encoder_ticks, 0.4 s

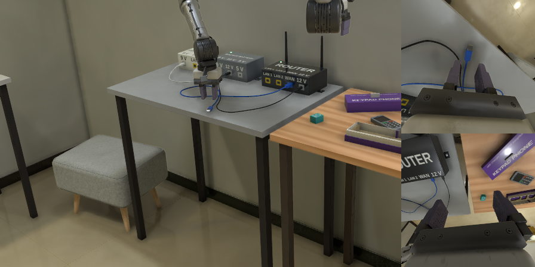R joints -12 6 -26 119 0 -105 27, 275 -115 268, 0 0 -100, 0 -100 0, 94. L joints 15 35 -124 92 -7 -54 -34, -22 216 56, 0 -1 -100, -43 90 -1, 32. Torso joints 701. Base. Camera -1382 -1096 741, 64 65 -40, 68 -73 -8
1906,2119,1750,3399,2048,855,2353,94,2221,2445,640,3093,1973,1430,1665,32,701,0,0,2048

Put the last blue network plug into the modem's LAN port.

1907,2118,1750,3399,2048,855,2353,94,2202,2412,653,3007,1976,1469,1673,32,701,0,0,2048
